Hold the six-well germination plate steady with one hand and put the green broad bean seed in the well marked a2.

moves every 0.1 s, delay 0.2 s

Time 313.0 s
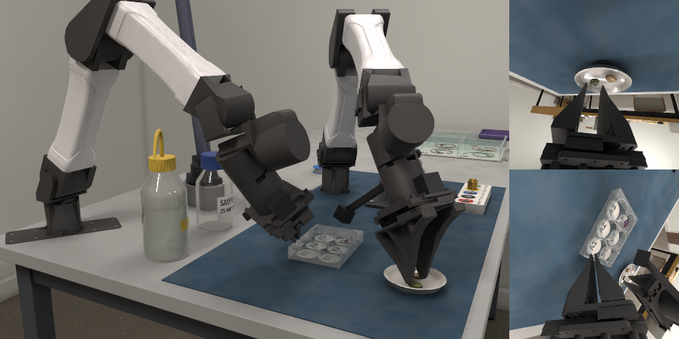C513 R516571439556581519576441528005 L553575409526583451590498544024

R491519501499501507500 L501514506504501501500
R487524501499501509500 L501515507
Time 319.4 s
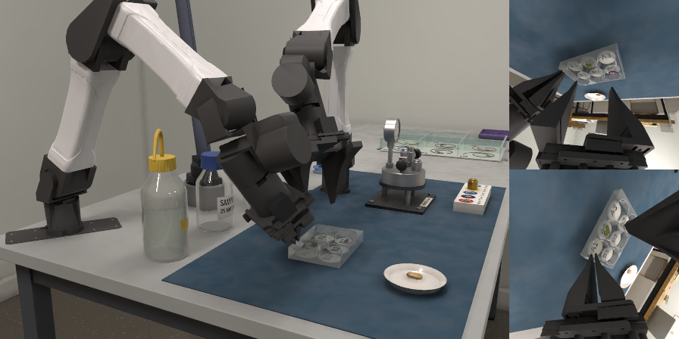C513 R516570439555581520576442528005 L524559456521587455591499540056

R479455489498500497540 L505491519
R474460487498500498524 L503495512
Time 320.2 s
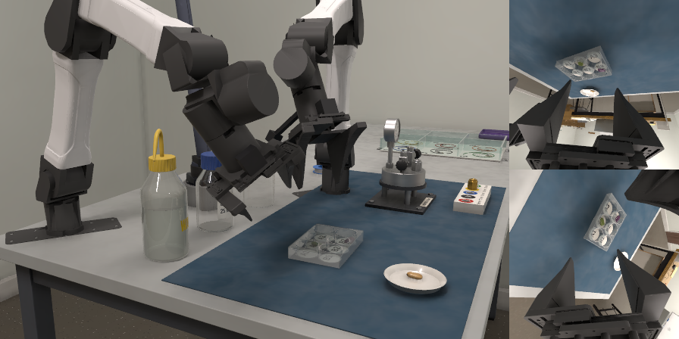C513 R504554434555582519576442529075 L526555462521587455592499540075

hold
hold
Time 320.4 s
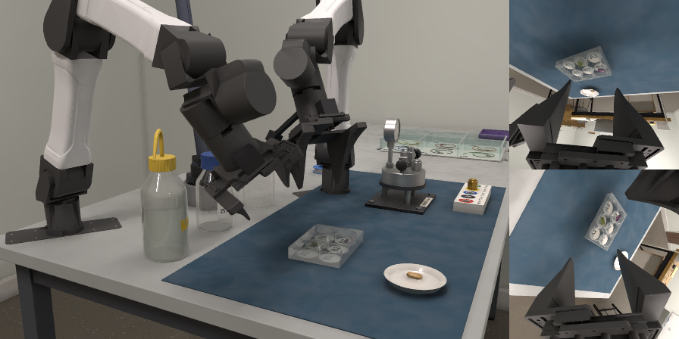C513 R504554434555582519576442529075 L526555462521587455592499540075

hold
hold
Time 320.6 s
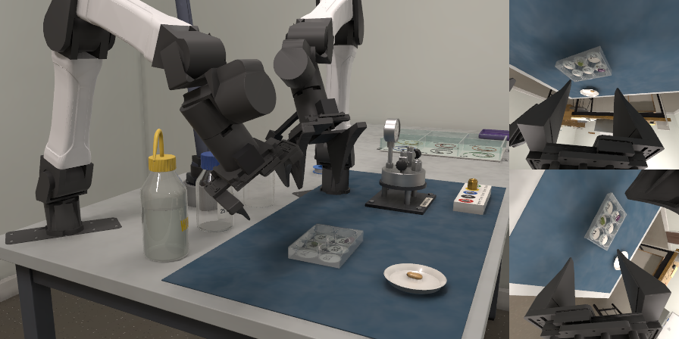C513 R504554434555582519576442529075 L526555462521587455592499540075

hold
hold
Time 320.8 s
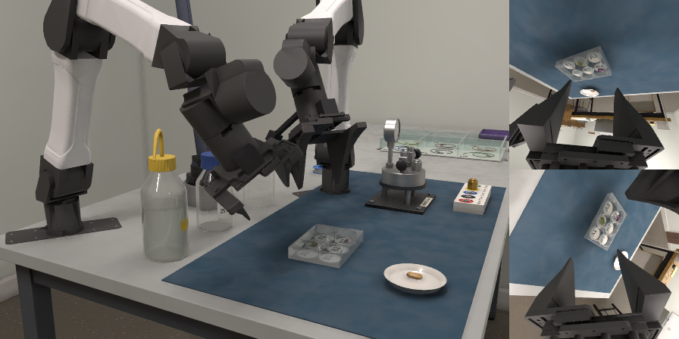C513 R504554434555582519576442529075 L526555462521587455592499540075

hold
hold
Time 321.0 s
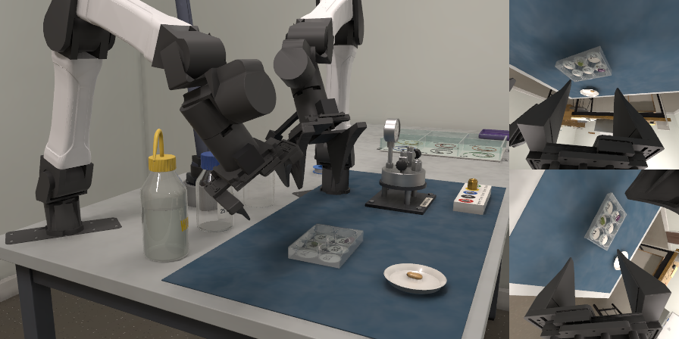C513 R504554434555582519576442529075 L526555462521587455592498540075

done
